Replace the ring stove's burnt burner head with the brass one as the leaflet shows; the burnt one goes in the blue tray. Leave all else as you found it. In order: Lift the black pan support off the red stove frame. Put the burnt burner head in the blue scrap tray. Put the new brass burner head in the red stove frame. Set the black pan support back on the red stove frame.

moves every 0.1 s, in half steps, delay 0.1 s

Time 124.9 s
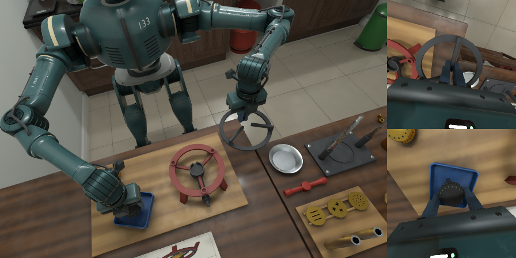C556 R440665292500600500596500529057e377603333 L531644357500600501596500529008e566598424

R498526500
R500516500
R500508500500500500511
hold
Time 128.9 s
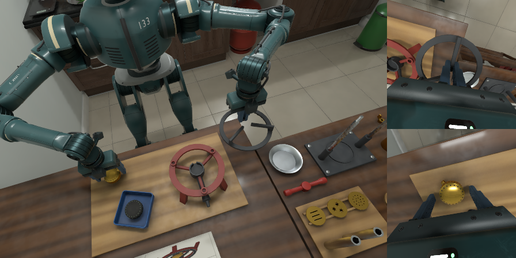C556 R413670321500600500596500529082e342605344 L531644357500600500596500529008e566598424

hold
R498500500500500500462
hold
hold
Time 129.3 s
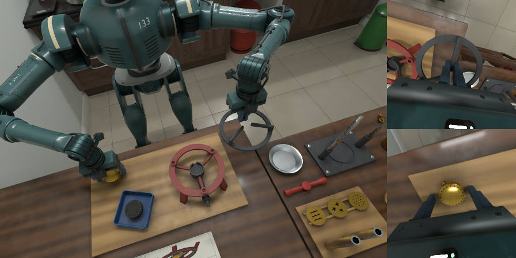C556 R413671321500600500596500529076e342606344 L531644357500600500596500529008e566598424

hold
hold
hold
hold
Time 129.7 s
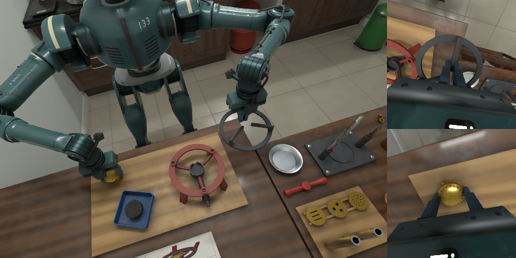C556 R413671321500600500596500529057e342606344 L531644357500600500596500529008e566598424

hold
R500484500
R500464500
R502434500500502500500
R506414501500504500500
R522410499500510500500
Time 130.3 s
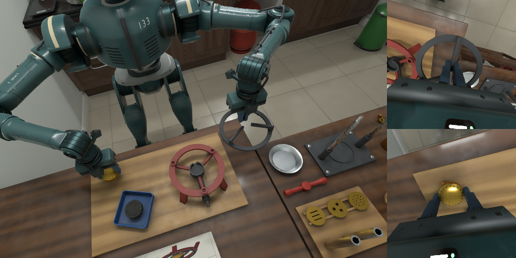C556 R413664321500600501596500529057e341603344 L531644357500600501596500529008e566598424

R545422498500514500500
R569450500500516500500
R585474500500518500500
R599490500500518500500
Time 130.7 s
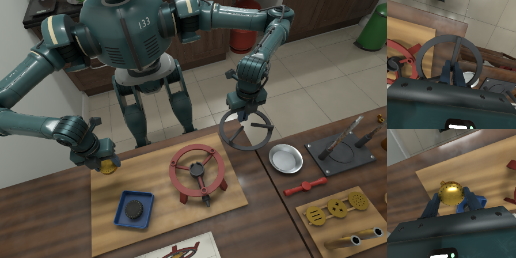C556 R422648321500600500598500520057e349598340 L531644357500600501596500529008e566598424

R607496499498518500500e599490470
R609500500498518500500
R609500502498518498500
R609498502498518498500
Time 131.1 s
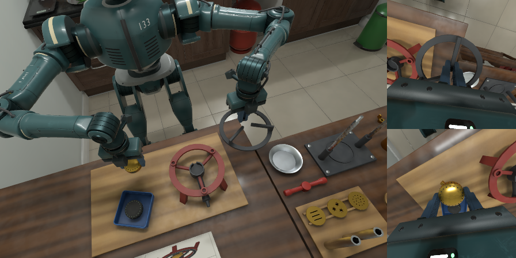C556 R444648321499600500600501506057e370596334 L531644357500600501596500529008e566598424

R609500500498518498500
R611500500498516500500
R609500500498516500500
R603500499498518498500
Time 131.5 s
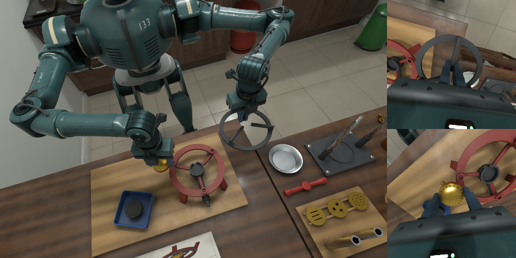C556 R467648322499600501600501494057e393596334 L531644357500600501596500529008e566598424

R593502497498518498500
R577512499498514498500
R559522500498508500500
R533530499498504500500
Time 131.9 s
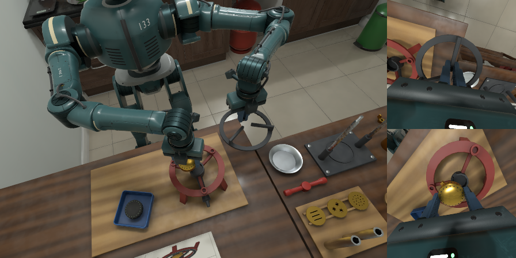C556 R487649322500600501598500481057e414596340 L531644357500600501596500529008e566598424

R512528498
R502516498
hold
hold
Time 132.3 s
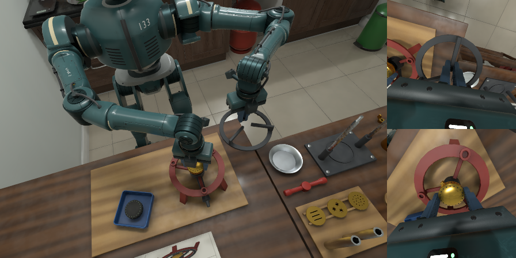C556 R491654322500600500598500479057e419599343 L531644357500600501596500529008e566598424

R498498500
hold
hold
R500500500
R500504500500502500500
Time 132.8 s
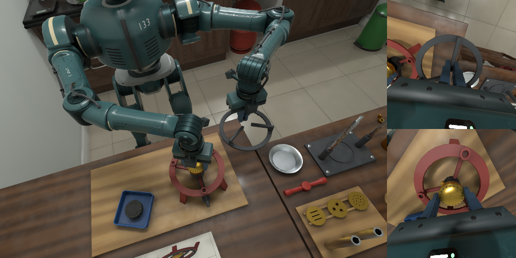C556 R491655322500600500598500480057e419599343 L531644357500600501596500529008e566598424

R500506502
R500508502
R500508500
R500508500
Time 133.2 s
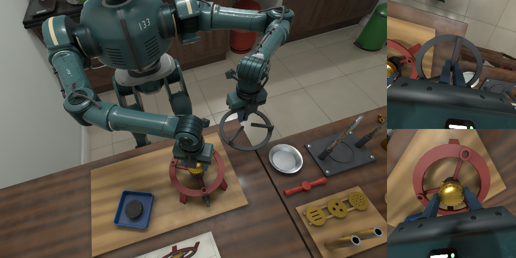C556 R492656322500600500598500479057e419600343 L531644357500600501596500529008e566598424

R500508502
R498510502
R498510500
R500508500
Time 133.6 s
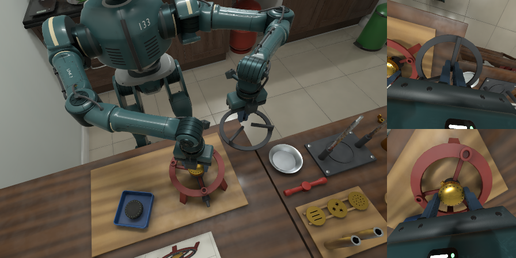C556 R492658322500600500598500479057e419601343 L531644357500600501596500529008e566598424

R500506500
hold
L500496500
R500498500
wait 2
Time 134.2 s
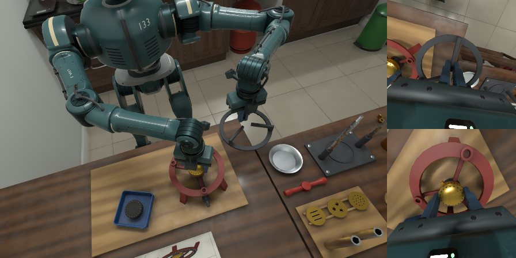C556 R492659322500600500598500479057e420601344 L531644357500600501596500529008e566598424

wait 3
R498498502500500500515
hold
hold
R500498500
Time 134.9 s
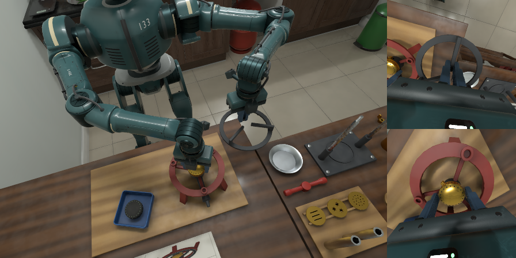C556 R491659322500600500598500479068e419601343 L531644357500600500596500529008e566598424

R500496500
R500492500
R500480500
R498466500500500500538
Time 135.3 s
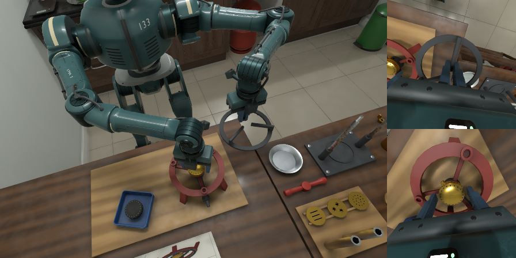C556 R491658322500600500598500479072e419601343 L531644357500600500596500529008e566598424

R488450500
R476442499 L496496497
R454454495 L485496490
R432474494 L471496480
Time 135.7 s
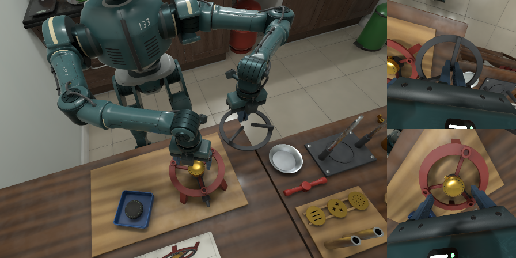C556 R489649322500600500598500479094e416596342 L531644357500600500596500529008e566598424

R406488490502500500500 L447494462
R395492489 L425492447
R386494490 L412492439
R386494490 L408494436
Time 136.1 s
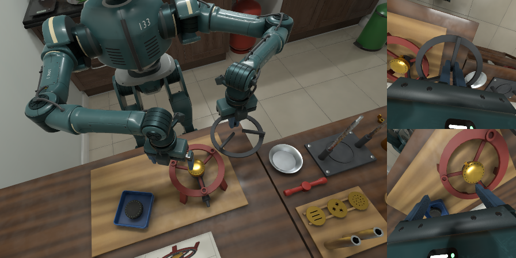C556 R471645320500600500598500479110e397594335 L521643350500600501596500529008e562599413

R386492490 L408494436e446494413
R388492490502500500500 L410494436e441490419
R392494490 L418494442
R404494492 L427496449
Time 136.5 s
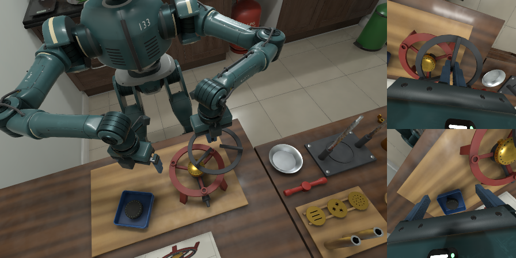C556 R447643317500600500598499479110e374595333 L502643337500600501596500529008e550598394

R430494494 L445508462
R456498496 L462524472
R480500499 L480532485
L493528495
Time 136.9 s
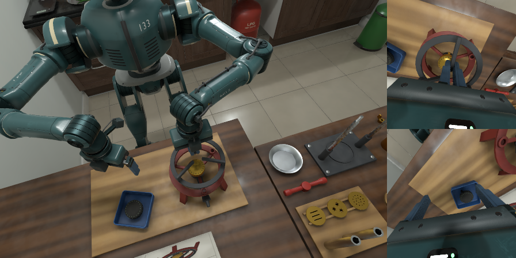C556 R432642316500600500598499479110e359595336 L489646328500600501596500529008e540600383

L500514500
hold
hold
hold
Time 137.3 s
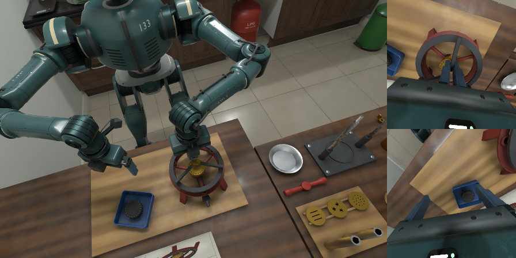C556 R431642316500600500598500479110e359595336 L488650327500600501596500529008e539602383

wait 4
L500498500
L500502500
L500506500
L500508500
L500508500
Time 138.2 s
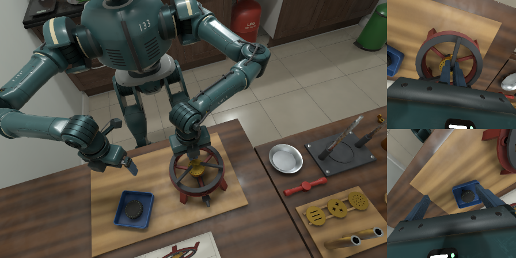C556 R431642316500600500598500479110e359595336 L488651327500600501596500529008e539602383

L500506500
L500506500
L500508500
L500506500
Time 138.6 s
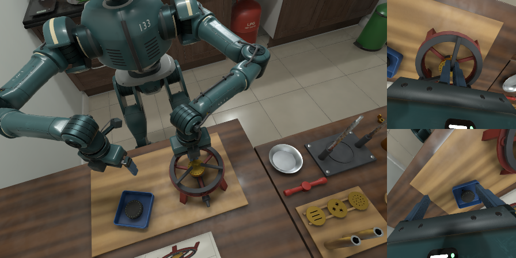C556 R431642316500600500598500479110e359595336 L488653327499600501596500529008e539603383

hold
hold
L500506500502498500522
L500504500
hold
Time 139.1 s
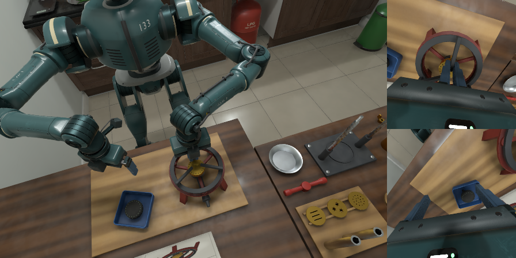C556 R431642316500600500598500479110e359595336 L488654327500600500596500529009e539604383

L500498500
R500498500
L500494500500500498540
L500482500500500498540
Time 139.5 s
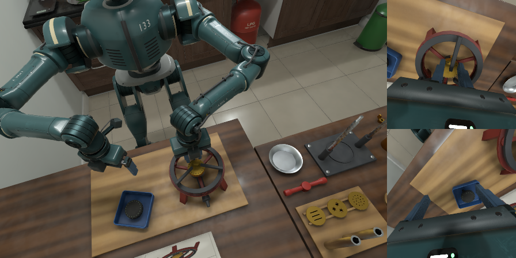C556 R431642316500600500598500479110e359595336 L488654327500600500596500530030e539604383

L500466502500500500540
L503446507500500502540
L510430516500500500540
L522432531500500500540
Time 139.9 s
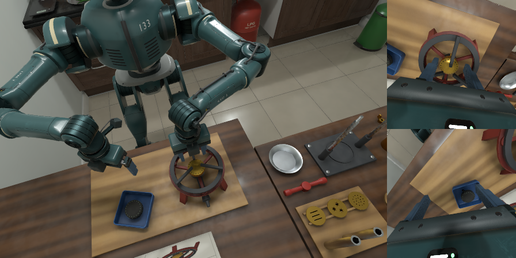C556 R431642316500600500598500479110e359595336 L488647328500600501596500530065e539601383

L534442547500500500535
L542452557e548470547
L542458559e545456551
L532470547e536468544
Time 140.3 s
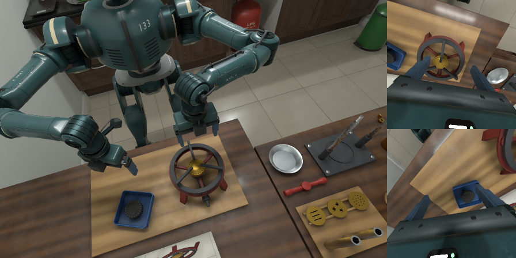C556 R431642316500600500598500479110e359595336 L495634337500600500596500530101e547595390

L520480529
L510492514
L503498505
hold
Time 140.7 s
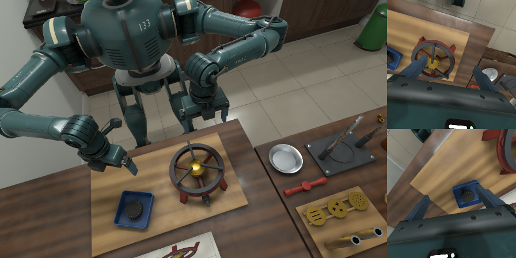C556 R431642316500600500598500479110e359595336 L500629344500600500596500530109e552591396

hold
hold
hold
hold
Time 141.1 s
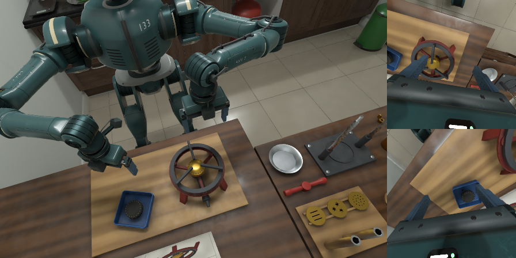C556 R431642316500600500598500479110e359595336 L500629344500600500596500530109e552591396

hold
hold
hold
hold
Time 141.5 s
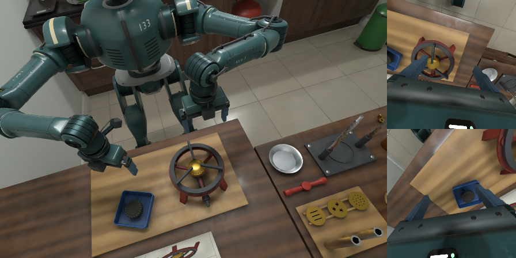C556 R431642316500600500598500479110e359595336 L500629344500600500596500530109e552591396

done
